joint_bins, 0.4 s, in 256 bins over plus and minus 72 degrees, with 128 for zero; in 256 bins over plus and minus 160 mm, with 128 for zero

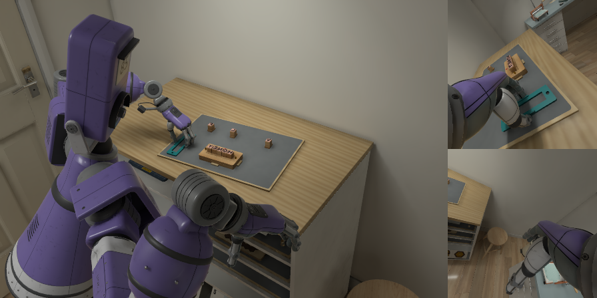R joints -49 76 129 114 102 -104 13, 292 -451 329, 0 0 -100, 100 0 0, 96, tips 15 -12 123, 21 106 124, 4 106 125, -13 107 122. L joints 93 94 -82 109 117 -48 -54, 395 367 23, 0 0 -100, -59 81 0, 39, tips 15 -20 124, 24 -74 125, 7 -74 125, -10 -40 59. Torso joints 430. Base. Camera 52 -919 961, 30 74 -60, 90 -42 -7

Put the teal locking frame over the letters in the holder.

128 128 128 128 128 128 128 255 128 128 128 128 128 128 128 128 128 128 128 128 130 131 133 132 124 126 139 63 128 128 128 128 128 128 128 128 128 128 127 127 128 128 128 128
